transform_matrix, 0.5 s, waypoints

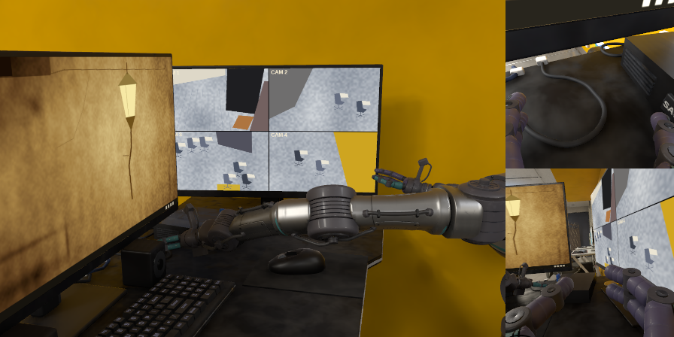R 332 113 154, 72 64 26, 67 -75 0, 22, tips 0 -17 96, 8 16 97, -8 16 96. L 488 547 31, 87 35 -36, 33 -94 -10, 83, tips 0 50 96, 8 -50 96, -8 -49 96. Camera -493 910 413, 85 -49 -21, -50 -87 -1
right matrix: -0.195 0.666 0.720 0.332 -0.171 -0.746 0.644 0.113 0.966 0.003 0.259 0.154; gripper: 0.022; thumb: 0.000 -0.017 0.096; index: 0.008 0.016 0.097; middle: -0.008 0.016 0.096
left matrix: 0.370 0.334 0.867 0.488 0.034 -0.938 0.346 0.547 0.928 -0.099 -0.358 0.031; gripper: 0.083; thumb: 0.000 0.050 0.096; index: 0.008 -0.050 0.096; middle: -0.008 -0.049 0.096

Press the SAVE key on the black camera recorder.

right matrix: -0.196 0.666 0.720 0.332 -0.171 -0.746 0.643 0.112 0.966 0.003 0.260 0.154; middle: -0.008 0.017 0.097
left matrix: 0.368 0.333 0.868 0.489 0.035 -0.938 0.345 0.544 0.929 -0.096 -0.357 0.031; thumb: 0.000 0.050 0.095; index: 0.008 -0.049 0.097
